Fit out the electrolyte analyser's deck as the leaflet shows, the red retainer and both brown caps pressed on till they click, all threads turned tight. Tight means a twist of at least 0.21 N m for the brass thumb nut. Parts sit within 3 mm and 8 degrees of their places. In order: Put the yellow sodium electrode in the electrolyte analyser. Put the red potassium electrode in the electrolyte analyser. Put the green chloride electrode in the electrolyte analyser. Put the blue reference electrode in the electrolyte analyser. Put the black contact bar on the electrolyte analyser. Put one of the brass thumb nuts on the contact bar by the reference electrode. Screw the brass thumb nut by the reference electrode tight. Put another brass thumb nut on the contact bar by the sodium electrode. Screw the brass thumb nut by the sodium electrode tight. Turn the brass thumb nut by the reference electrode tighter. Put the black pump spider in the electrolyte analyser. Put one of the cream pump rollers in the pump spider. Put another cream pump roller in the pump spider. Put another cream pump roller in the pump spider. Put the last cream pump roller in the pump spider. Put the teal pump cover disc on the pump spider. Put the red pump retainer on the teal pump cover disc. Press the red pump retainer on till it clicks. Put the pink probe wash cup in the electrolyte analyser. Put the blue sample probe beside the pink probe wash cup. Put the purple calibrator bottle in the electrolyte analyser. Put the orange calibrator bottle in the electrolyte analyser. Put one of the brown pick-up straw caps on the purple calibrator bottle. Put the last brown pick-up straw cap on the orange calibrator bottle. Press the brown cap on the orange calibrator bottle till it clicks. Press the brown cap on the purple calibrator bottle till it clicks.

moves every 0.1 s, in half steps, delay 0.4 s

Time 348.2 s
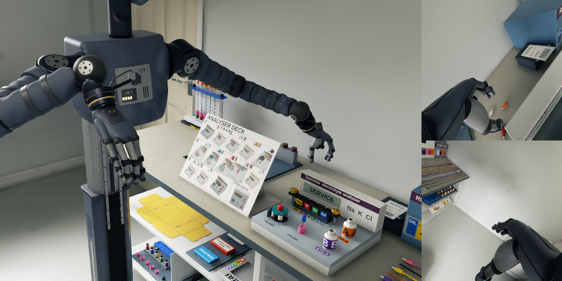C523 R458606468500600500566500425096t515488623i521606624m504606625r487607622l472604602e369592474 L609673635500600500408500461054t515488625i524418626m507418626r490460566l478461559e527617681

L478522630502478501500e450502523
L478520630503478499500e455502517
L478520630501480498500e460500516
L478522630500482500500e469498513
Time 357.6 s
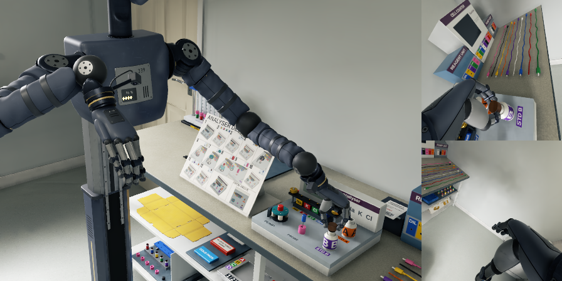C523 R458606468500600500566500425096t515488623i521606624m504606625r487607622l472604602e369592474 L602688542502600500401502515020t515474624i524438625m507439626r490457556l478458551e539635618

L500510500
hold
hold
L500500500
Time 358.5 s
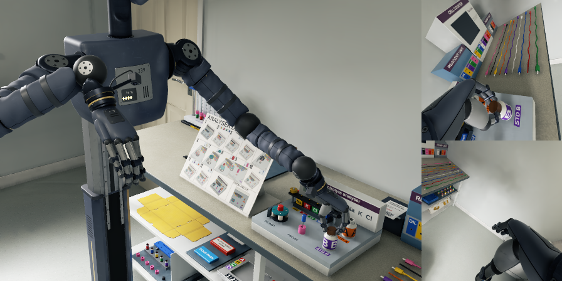C523 R458606468500600500566500425096t515488623i521606624m504606625r487607622l472604602e369592474 L602691542502600500401502515020t515474624i524438625m507439626r490457556l478458551e538636617

L500496500t500502500i500497500m500497500
L500486500t500503500i500496500m500496500
L501470503t500506500i500491500m500489500r500501502l500501501
L504452513t500513500i500485500m500483499r500503503l501503503
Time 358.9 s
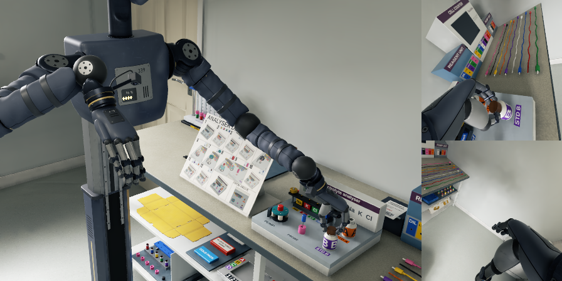C523 R458606468500600500566500425096t515488623i521606624m504606625r487607622l472604602e369592474 L602691542502600500401502515022t515475624i524437625m507438626r490457556l478458551e538636617

L510442532500496500500t500509500m500486499r500501505l501502505e520482535
L521446567499492502500t500505500r500501503
L531456602499486502500r500499505l500500502
L535470624502482501500r500501505l500499503
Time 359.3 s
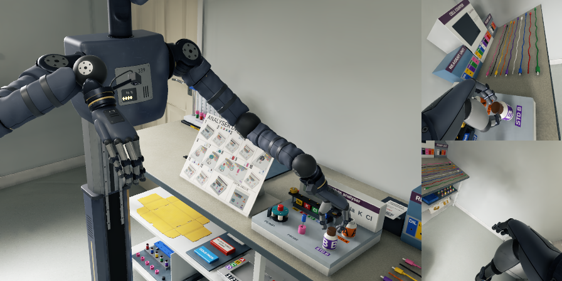C523 R458606468500600500566500425096t515488623i521606624m504606625r487607622l472604602e369592474 L602688542502600500401502515031t515478625i524432626m507433626r490457556l478458551e538636618

L535478628502482501500r500501505
L530480628500480500500m499501500r500500502l500500503
L528482629500478500500r500500501
L522488631499476502500e496462590
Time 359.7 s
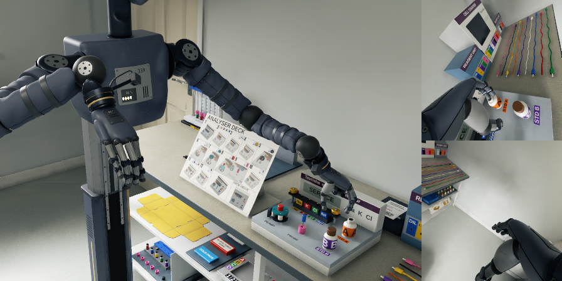C523 R458606468500600500566500425096t515488623i521606624m504606625r487607622l472604602e369592474 L606677555502600499400502510053t515487625i524420626m507419625r490459561l479461556e542632630

L521494633499476502500e493456587
L517498633502474501500
L514502633502474501500
L510504633500474500500
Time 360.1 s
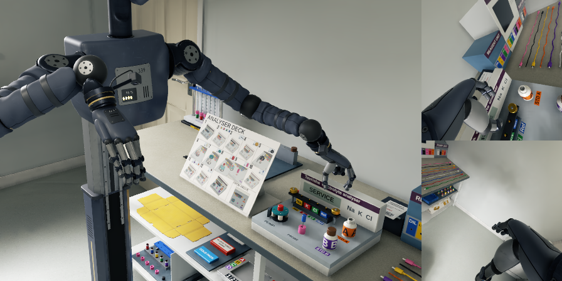C523 R458606468500600500566500425096t515488623i521606624m504606625r487607622l472604602e369592474 L613673583502600500400502495053t515487625i524420626m506420625r490459566l478460559e542627649

L505506633500472500500
L501512633502472501500
L499518632502474501500
L494522632502474501500
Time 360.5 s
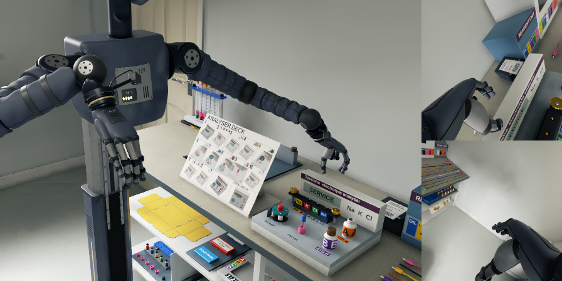C523 R458606468500600500566500425096t515488623i521606624m504606625r487607622l472604602e369592474 L617672611501600500403501476052t515487625i524420626m506420625r490460566l478461559e539618667

L490524632501472503500
L486522632499474502500
L483522633500476500500
L478522633503476499500e456508529
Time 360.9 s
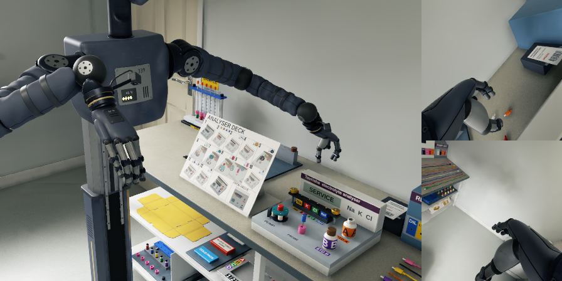C523 R458606468500600500566500425096t515488623i521606624m504606625r487607622l472604602e369592474 L618675639501600500409501458052t515487625i524420626m506420625r490460566l478461559e534608680

L477522632502476501500e460504524
L473520630502478501500e462506521
L470522627500478500500e464508517
L469524621500480500500e470506514
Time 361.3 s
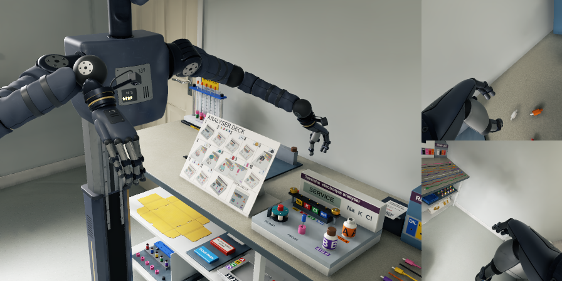C523 R458606468500600500566500425096t515488623i521606624m504606625r487607622l472604602e369592474 L615679667500600499419500441052t515487625i524420626m506420625r490460566l478461559e524609688

L469526612502484501500e478508509
L474530590503488499500e485510503
L479534566501492498500
L488530536500496500500
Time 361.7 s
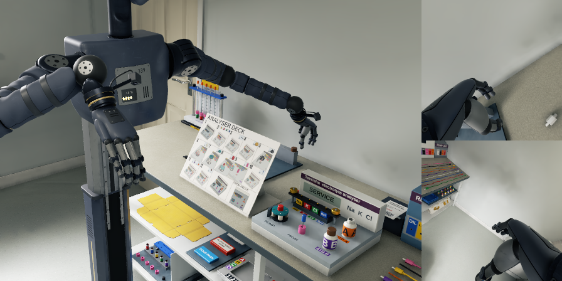C523 R458606468500600500566500425096t515488623i521606624m504606625r487607622l472604602e369592474 L610683692500600500428500430052t515487625i524420626m506420625r490460566l478461559e516610693

L494522515
L498512504
hold
hold
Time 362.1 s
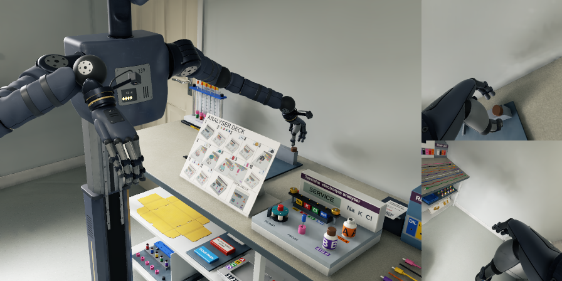C523 R458606468500600500566500425096t515488623i521606624m504606625r487607622l472604602e369592474 L604690715500600499437500422052t515487625i524420626m506420625r490460566l478461559e513612694

L498508499501498498500t500496500i500504500m500504500
L496518498t500495500i500505500m500505500
L496524498502500501500i500505500m500505500
L498522499502500501500t500496500i500505500m500505500
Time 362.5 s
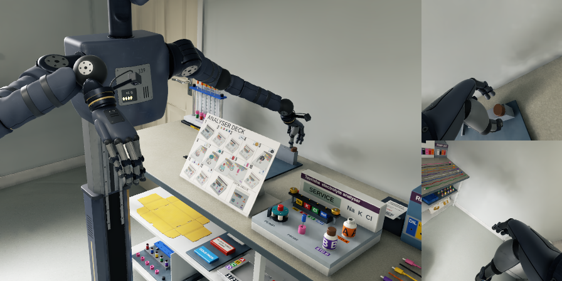C523 R458606468500600500566500425096t515488623i521606624m504606625r487607622l472604602e369592474 L603693717500600499437499422052t515487625i524420626m506420625r490460566l478461559e513614693

L500516500t500495500i500506500m500505500
L500510500i500506500m500505500
L500504500t500495500i500506500m500505500
Lt500495500i500506500m500505500
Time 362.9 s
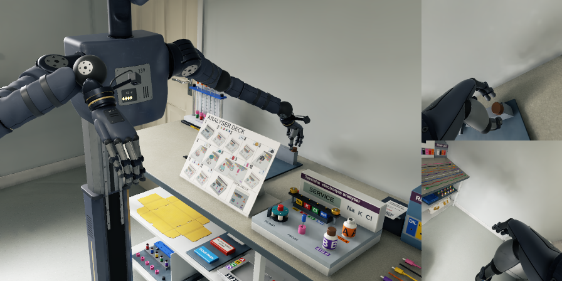C523 R458606468500600500566500425096t515488623i521606624m504606625r487607622l472604602e369592474 L603696717500600500438500422044t515483625i524424626m506425625r490460566l478461559e513616692

Lt500495500i500506500m500505500
Lt500494500i500506500m501505500
Lt500494500i500506500m501505500
Lt500499500i499501500m500505500
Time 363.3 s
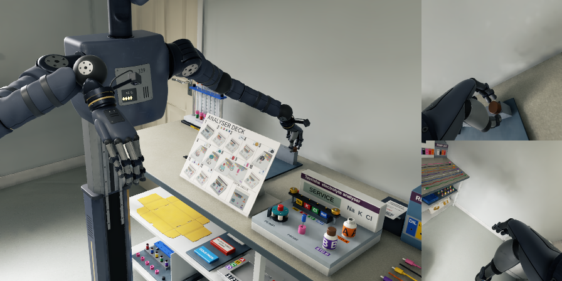C523 R458606468500600500566500425096t515488623i521606624m504606625r487607622l472604602e369592474 L603699717500600501438500421032t515478625i524431626m506431625r490460566l478461559e514617690

Lt501494498i499504499m500502499
Lt502485496i498507498m499504498r500500498l501500499
Lt502478493i499510496m499507496r500500497l501500497
L500490500i498511496
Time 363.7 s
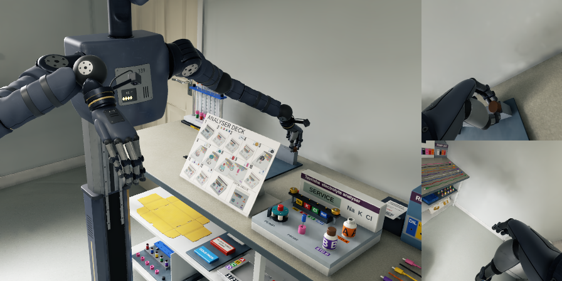C523 R458606468500600500566500425096t515488623i521606624m504606625r487607622l472604602e369592474 L603699717500600501438500422022t515474625i524437626m507436626r490460566l478461559e514617690

L500474500t502480494i498512496m500509496r500500497
L500454500r500500497l501499498
L498436499l501499498
L499414497r500500497l500500498
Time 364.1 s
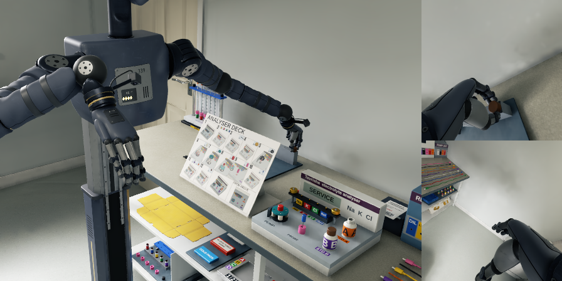C523 R458606468500600500566500425096t515488623i521606624m504606625r487607622l472604602e369592474 L603699717500600501438500421020t515472624i524437626m506437625r490460564l479461558e514617690

L501404489t502479494l500500498e471490517
L505432455500504500500t502478493i498512496m500509496r500499497l500500498e479518501
L509472417500508500500l500499498
L514508395500512500500
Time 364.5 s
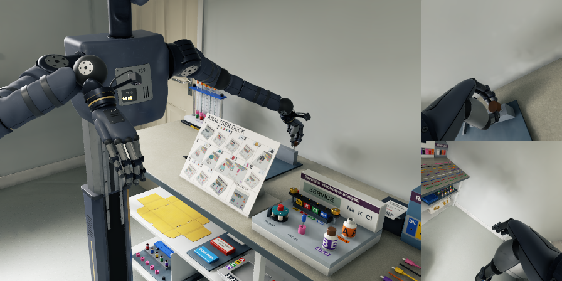C523 R458606468500600500566500425096t515488623i521606624m504606625r487607622l472604602e369592474 L603692717500600501438500421019t515471624i524438626m506438625r490460561l479460555e511613694

L517530389499514502500r499499498l500499499
L516538391499514502500
L515536393500514500500e530514477
L511534404500512500500r500498499e530512477
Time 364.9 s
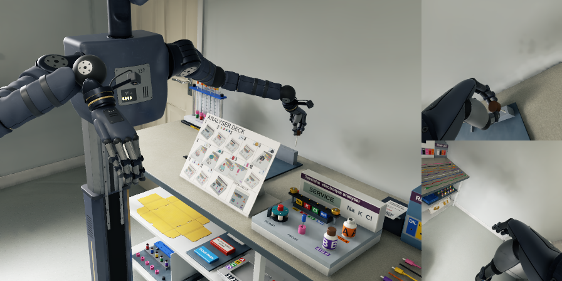C523 R457606468500600500566500425096t515488623i521606624m504606625r487607622l472604602e369592474 L603676708501600501436501423018t514471624i524438626m507438625r490459558l479460552e508613695

L509528417500510500500e528512476
L508522437500508500500
L506516454
L503510477
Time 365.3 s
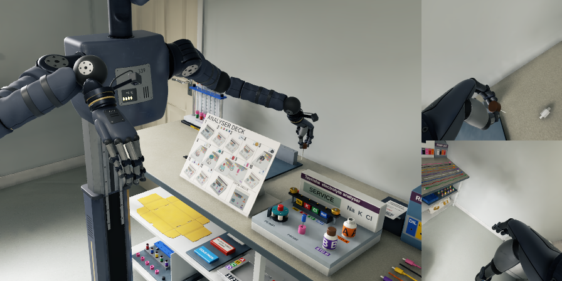C523 R458606468500600500566500425096t515488623i521606624m504606625r487607622l472604602e369592474 L607683685500600501429501430018t514471624i524438626m507438625r490458556l478459551e513617691

hold
hold
hold
hold
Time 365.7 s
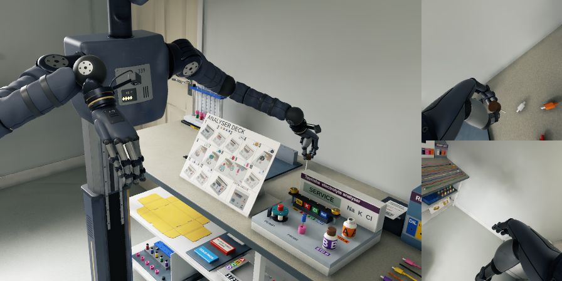C523 R458606468500600500566500425096t515488623i521606624m504606625r487607622l472604602e369592474 L609688670500600502425501434018t514471624i524438626m507438625r490457556l478459551e518620686

L501488480500502500500
L506474458500506500500
L510460433500508500500
L511450418500508500500
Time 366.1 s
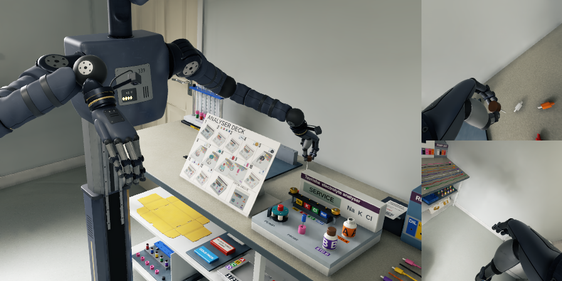C523 R458606468500600500566500425096t515488623i521606624m504606625r487607622l472604602e369592474 L609688670500600501425501434018t514471624i524438626m507438625r490457556l478459551e518620686

L513440401500512500500e542482479
L514434390499514502500e551478472
L514430386500516500500e555480463
L514432386500516500500
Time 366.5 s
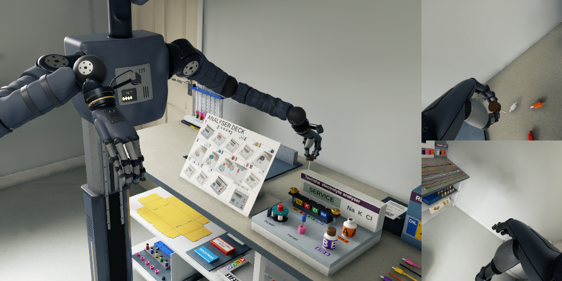C523 R458606468500600500566500425096t515488623i521606624m504606625r487607622l472604602e369592474 L610684662500600501423501437018t514471624i524438626m507438625r490457556l478459551e521619685

L514432386500516500500
L514436386499518502500
L515454379499520502500
L517478371498520499500
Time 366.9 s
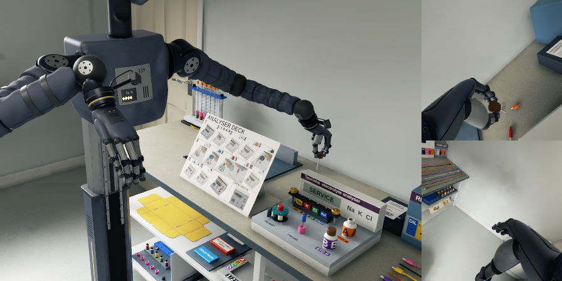C523 R458606468500600500566500425096t515488623i521606624m504606625r487607622l472604602e369592474 L613670639500600501417501445018t514471624i524438626m507438625r490457556l478459551e531616679

L517496367498520499500
L517504367498520499500
L517516367498520499500
L517528371498518499500
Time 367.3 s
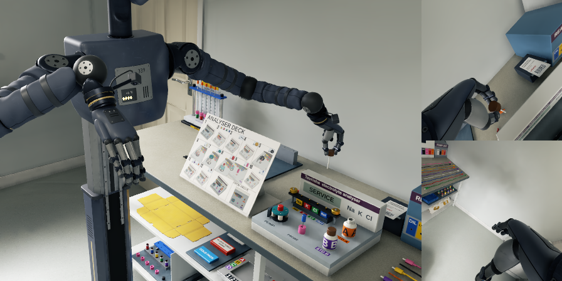C523 R458606468500600500566500425096t515488623i521606624m504606625r487607622l472604602e369592474 L616658615500600502410501456018t514471624i524438626m507438625r490457556l478459551e541617665

L515538379500516500500
L514542390501512498500
L511544413499508497500
L507544438498506499500
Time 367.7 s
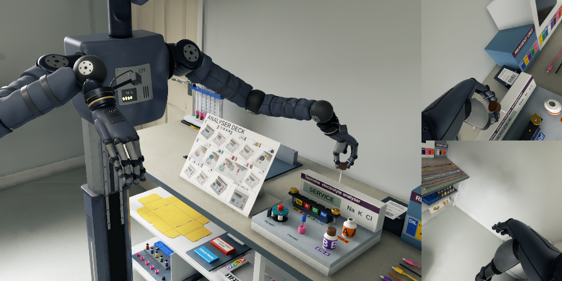C523 R458606468500600500566500425096t515488623i521606624m504606625r487607622l472604602e369592474 L619659586500600501405501469018t514471624i524438626m507438625r490457556l478459551e547623642

L503538468
L501526489
L500514500t504478493m499510496
hold
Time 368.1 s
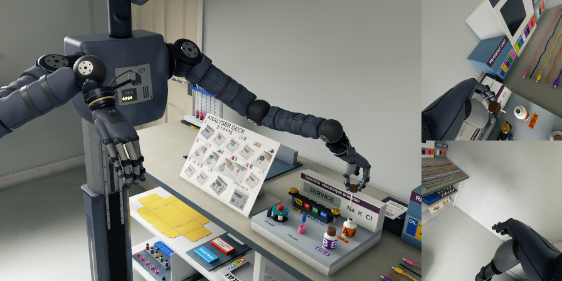C523 R458606468500600500566500425096t515488623i521606624m504606625r487607622l472604602e369592474 L622667563500600502402501478018t514471624i524438626m507438625r490457556l478459551e547625620

hold
hold
L497502501497500496500
L495506502495500493500
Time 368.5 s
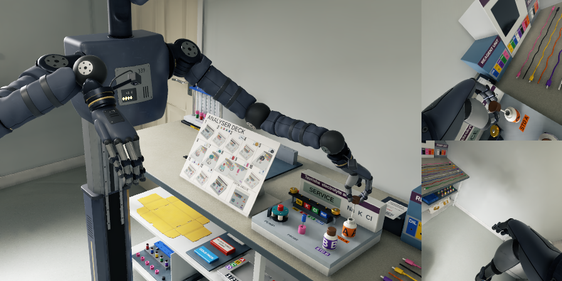C523 R458606468500600500566500425096t515488623i521606624m504606625r487607622l472604602e369592474 L623673558500600502402501480018t515471624i524438626m507438625r490457556l478459551e546626615

L496518503
L499532502t501478493m499509497
L498546499
L498552499
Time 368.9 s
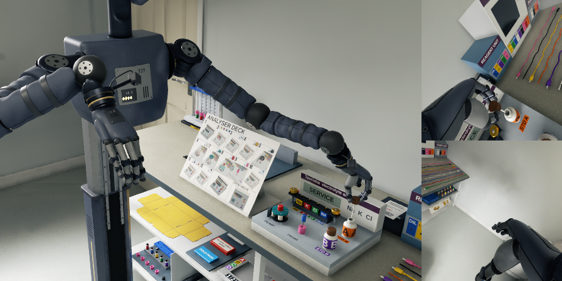C523 R458606468500600500566500425096t515488623i521606624m504606625r487607622l472604602e369592474 L623673558501600501402502480018t516471624i524438626m506438625r490457556l478459551e546626616

L500546500e496504495
L500534500t502482495i499511497m500507497l500500499
L501518503t502485496i499510497m501506497
hold
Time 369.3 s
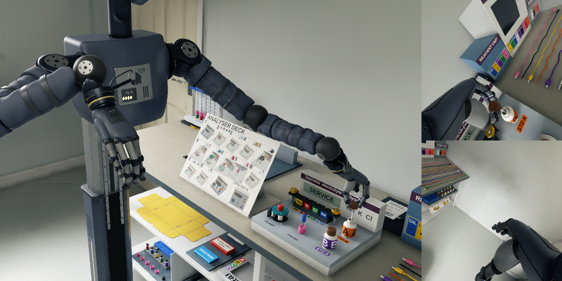C523 R458606468500600500566500425096t515488623i521606624m504606625r487607622l472604602e369592474 L622679559504600499402503480018t515471624i524438626m505438625r490457556l478459551e544629617

L500502500
hold
hold
hold
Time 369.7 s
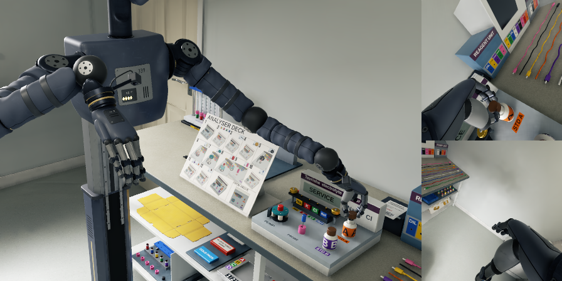C523 R458606468500600500566500425096t515488623i521606624m504606625r487607622l472604602e369592474 L622687559503600499402503480019t514472624i525438626m505438625r490457556l478458551e543630615

hold
L499502502
L497504501
L498508499
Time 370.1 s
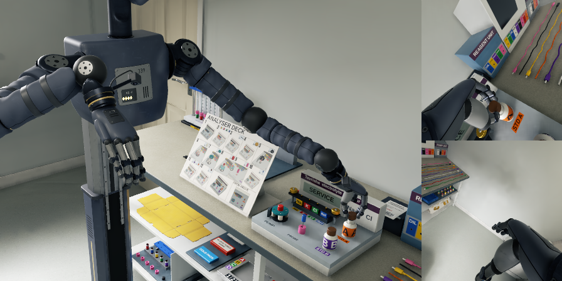C523 R458606468500600500566500425096t515488623i521606624m504606625r487607622l472604602e369592474 L622687559504600499402503480020t514472625i525438626m506437625r490457556l478459550e543630615

L498510499t503484496
L500510500
L500512500
L500510500
L500508500
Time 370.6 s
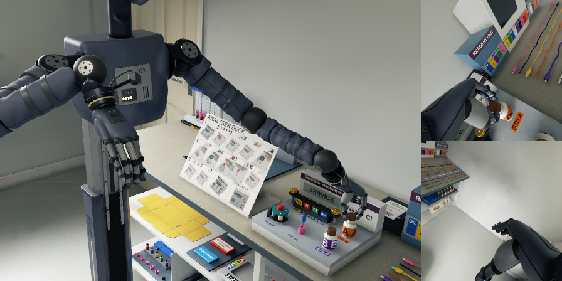C523 R458606468500600500566500425096t515488623i521606624m504606625r487607622l472604602e369592474 L622689559504600499402503480020t514472625i525438626m506437625r490457556l478459550e543630615

L500506500
hold
hold
Lt503484496
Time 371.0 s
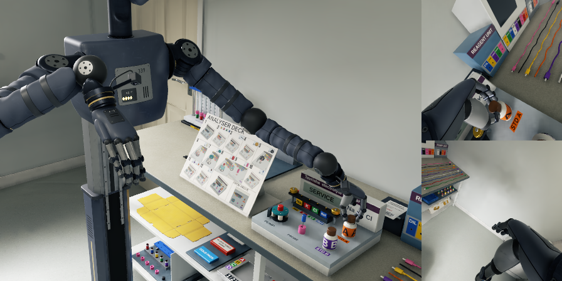C523 R458606468500600500566500425096t515488623i521606624m504606625r487607622l472604602e369592474 L622691559504600499402503480020t515473625i525438626m506438625r490457556l478459550e542630614

L498498499t501492498i499504499m500503499
Lt500501500i500499500m500499500
L500498500t500502500i500498500m500498500
L500496500t500503500i500497500m500497500
L500488500t500503500i500497500m500496500
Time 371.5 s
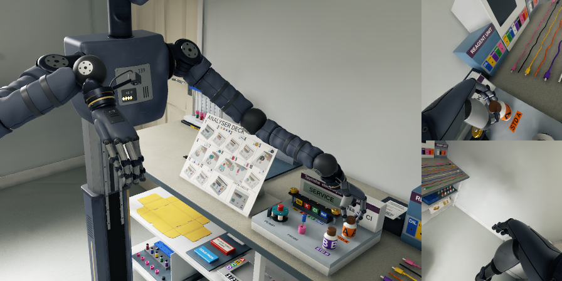C523 R458606468500600500566500425096t515488623i521606624m504606625r487607622l472604602e369592474 L622691559504600499402503480020t515473625i525438626m506438625r490457556l478459550e542631614

L500476500t500507500i500490500m500492500r500502502l500501502
L499458502i499490500m500491500r500501504l501502505
L500444500r500502507l500501504
L501446503i499497499l501501506
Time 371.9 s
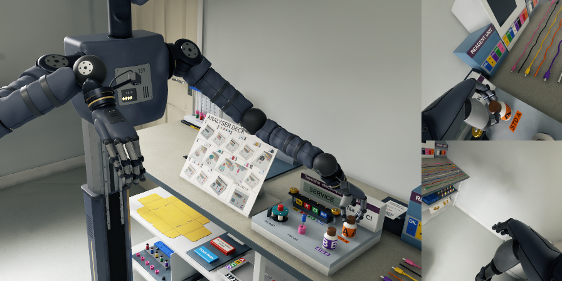C523 R458606468500600500566500425096t515488623i521606624m504606625r487607622l472604602e369592474 L622691559504600499402503480024t515475625i525436626m506436625r490457556l478459550e542631614

L500458500r500500504
L500476500r500500502l501501504
Lr500500502l500500502
hold
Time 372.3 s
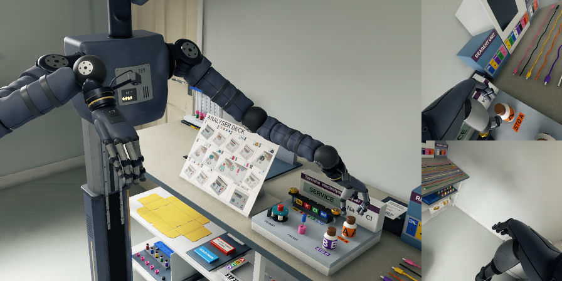C523 R458606468500600500566500425096t515488623i521606624m504606625r487607622l472604602e369592474 L622685558504600499402503480040t515481625i525426626m506427625r490458559l478460554e544629616

Lr500501501
Lt501500500r500501501
Lt516493500i500489500m500495501r500500502
Lt541474493i502468496m500479503r499500518l500501506
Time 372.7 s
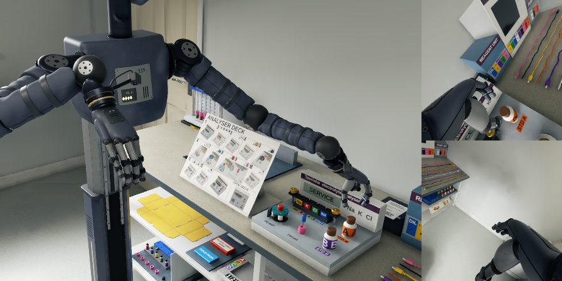C523 R458606468500600500566500425096t515488623i521606624m504606625r487607622l472604602e369592474 L622677559504600499402503480042t515482625i524424625m506425625r490459565l479461559e545628617

Lt551452478i502449485m499446494r497478546l496492530
Lt536438461i502450477m498440485r493427548l487458544
Lt501437455i501468480m498453480r493399513l479427525
Lt486458468r495420485l484430498
Lt490482486i500494494m500490491r500472487l493464488
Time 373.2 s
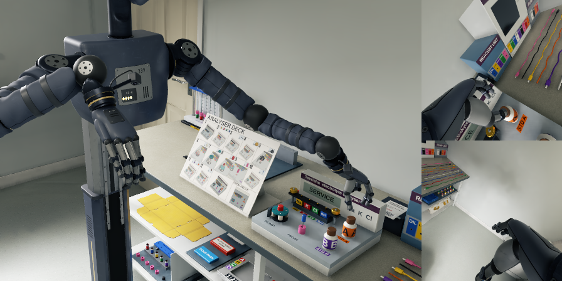C523 R458606468500600500566500425096t515488623i521606624m504606625r487607622l472604602e369592474 L622677559504600499402503480046t544468623i525402624m506411628r490461577l479462564e545628617

Lt497498499i496507507m499502501r501497497l499488492
Lt498515510i490537524m499543518r501521512l500504503
Lt488529514i490570527m500589503r504569510l507536512
Lt476541508i495578514m502593465r506592476l516570495
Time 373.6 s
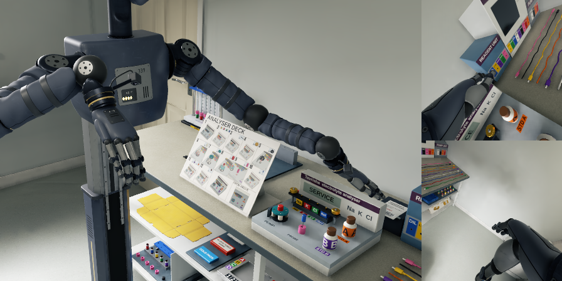C523 R458606468500600500566500425096t515488623i521606624m504606625r487607622l472604602e369592474 L622677558504600499402503480027t560399575i527361602m505354609r482361603l459388595e545628617

Lt468542495i500552502m502557454r506571451l517567465
Lt477529493r503528454l505538457
Lt486518497i500506499l505509475
Lt495505498m501501494r500500493l504500494
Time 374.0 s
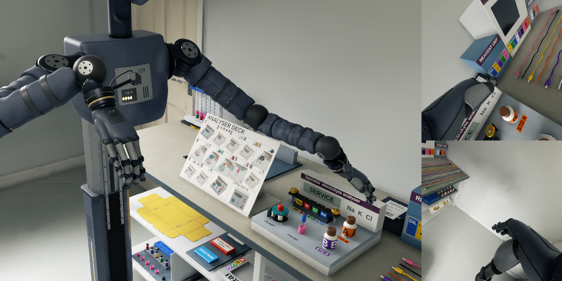C523 R458606468500600500566500425096t515488623i521606624m504606625r487607622l472604602e369592474 L622677559504600499402503480000t551418588i516411628m504422621r486410619l464408603e545628617

L500502500t497503498i500502499l502499497
L499512502t499501499i500504499m500500496r500500499
L498524504501500503500t499501499
L495534504502500505500l500500499
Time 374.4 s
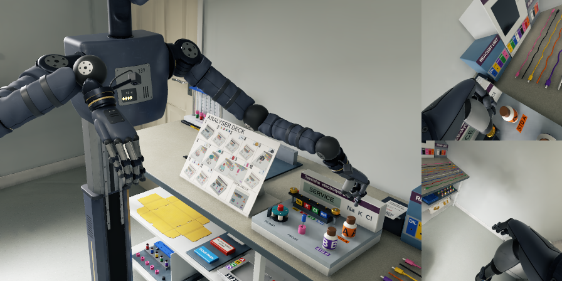C523 R458606468500600500566500425096t515488623i521606624m504606625r487607622l472604602e369592474 L622677559504600499402503480000t523454582i517447626m506457579r490460568l477462563e545628617

L496536503502500505500
L496528503
L499518502
hold
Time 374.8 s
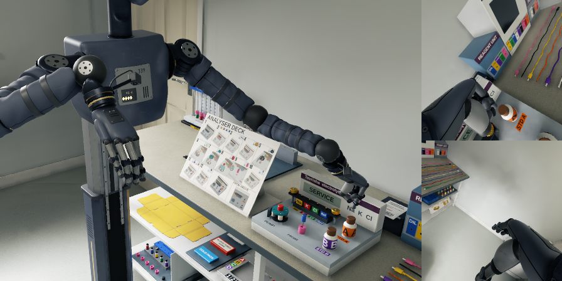C523 R458606468500600500566500425096t515488623i521606624m504606625r487607622l472604602e369592474 L622681559502600500402502480000t521456581i517452625m506457575r490460566l478461560e544629617

hold
hold
L500506500499498502500
L500514500
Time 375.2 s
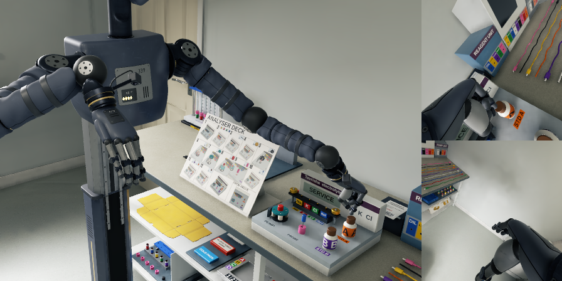C523 R458606468500600500566500425096t515488623i521606624m504606625r487607622l472604602e369592474 L621686559500600500402500480000t521456581i517452625m506457575r490460566l478461560e543630616

L498518499
L497518501
L497522501
L497528501
L496534500
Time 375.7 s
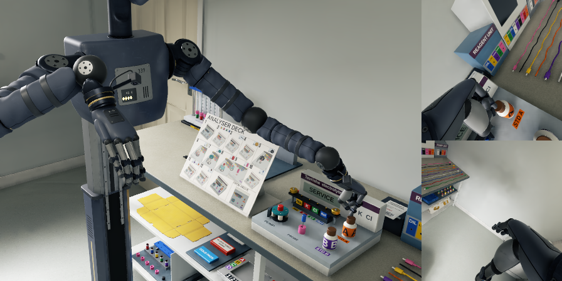C523 R458606468500600500566500425096t515488623i521606624m504606625r487607622l472604602e369592474 L621687559500600500402500479000t521456581i517452625m506457575r490460566l478461560e543630615

L496538500
L496538498i499496501
L494538499
Li499495502
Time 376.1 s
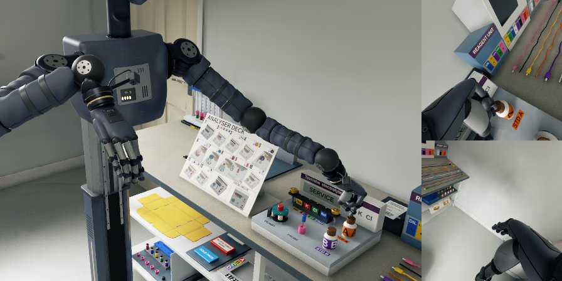C523 R457606468500600500566500425096t515488623i521606624m504606625r487607622l472604602e369592474 L621688560501600499402501479000t521456580i518454624m506457575r490460566l478461560e543630614

Li499496502
L492536498
L492526498i499493502
L494514499
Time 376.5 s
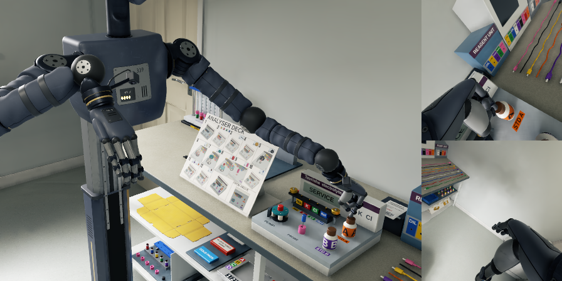C523 R457606469500600500566500425096t515488623i521606624m504606625r487607622l472604602e369592474 L622689560502600499402502479000t521456580i518456623m506457575r490460566l478461560e543630614

L496490498i499494502
L492464494501502503500
L471448474500508500500e505494516
L441454454500514500500i500501500e499502511
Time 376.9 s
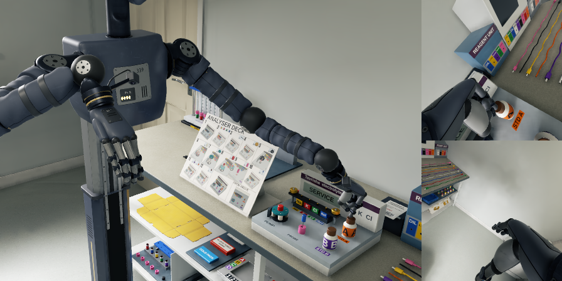C523 R457606468500600500566500425096t515488623i521606624m504606625r487607622l472604602e369592474 L621688560501600499402501479000t521456580i518454624m506457575r490460566l478461560e543630614

L425478441500518500500i500503499e489512499
L427502440500520500500e484518492
L443522448502516501500
L460530464502510501500i500501500
